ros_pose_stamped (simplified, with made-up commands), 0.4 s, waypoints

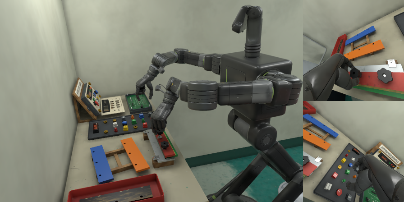R 448 -291 173, 0 0 -100, 100 -2 0, 30, tips 15 16 124, 15 78 125, 6 44 75, -10 40 66, -21 39 59. L 436 -31 103, -1 0 -100, -88 -48 1, 16, tips 15 -26 124, 15 -69 125, 6 -45 63, -10 -43 56, -22 -42 51. Base. Camera 653 870 637, -19 -90 -38, -97 23 -7
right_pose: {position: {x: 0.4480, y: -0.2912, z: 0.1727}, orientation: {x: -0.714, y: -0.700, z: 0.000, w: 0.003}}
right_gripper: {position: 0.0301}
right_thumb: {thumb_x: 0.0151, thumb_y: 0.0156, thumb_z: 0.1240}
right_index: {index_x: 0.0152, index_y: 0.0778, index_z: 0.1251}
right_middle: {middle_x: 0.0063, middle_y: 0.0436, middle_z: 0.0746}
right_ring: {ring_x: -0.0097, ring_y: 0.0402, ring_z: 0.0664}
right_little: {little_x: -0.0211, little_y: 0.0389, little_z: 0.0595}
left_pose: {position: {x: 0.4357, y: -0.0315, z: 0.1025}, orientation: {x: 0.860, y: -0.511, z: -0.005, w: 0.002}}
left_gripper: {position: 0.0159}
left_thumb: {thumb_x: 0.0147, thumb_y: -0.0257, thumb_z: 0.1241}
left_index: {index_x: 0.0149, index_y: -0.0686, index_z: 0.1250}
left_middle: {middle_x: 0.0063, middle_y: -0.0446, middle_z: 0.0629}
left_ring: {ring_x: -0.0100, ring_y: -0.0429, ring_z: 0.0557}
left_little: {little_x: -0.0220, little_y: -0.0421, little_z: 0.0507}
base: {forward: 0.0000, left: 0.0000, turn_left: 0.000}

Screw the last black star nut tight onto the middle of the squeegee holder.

right_gripper: {position: 0.0305}
right_thumb: {thumb_x: 0.0152, thumb_y: 0.0152, thumb_z: 0.1240}
right_index: {index_x: 0.0152, index_y: 0.0780, index_z: 0.1252}
right_middle: {middle_x: 0.0063, middle_y: 0.0436, middle_z: 0.0747}
right_ring: {ring_x: -0.0095, ring_y: 0.0403, ring_z: 0.0660}
right_little: {little_x: -0.0208, little_y: 0.0389, little_z: 0.0594}
left_pose: {position: {x: 0.4355, y: -0.0318, z: 0.0964}, orientation: {x: 0.860, y: -0.511, z: -0.005, w: 0.002}}
left_gripper: {position: 0.0007}
left_thumb: {thumb_x: 0.0155, thumb_y: -0.0418, thumb_z: 0.1201}
left_index: {index_x: 0.0174, index_y: -0.0526, index_z: 0.1211}
left_middle: {middle_x: 0.0063, middle_y: -0.0446, middle_z: 0.0628}
left_ring: {ring_x: -0.0102, ring_y: -0.0432, ring_z: 0.0556}
left_little: {little_x: -0.0216, little_y: -0.0421, little_z: 0.0506}
base: {forward: 0.0001, left: 0.0001, turn_left: 0.000}
